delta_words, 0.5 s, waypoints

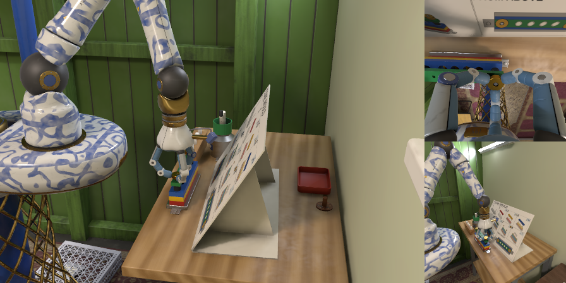R -89 584 1042, 1 100 -2, -61 -1 -79, 22, tips 0 -19 132, 17 10 132, -17 10 132. Base. Camera 669, 0 42 91, 100 0 0

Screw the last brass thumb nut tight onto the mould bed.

R down 1 away 2 cw 64 tipright 1 close 15t500503498i492495495m507494495 B500500500
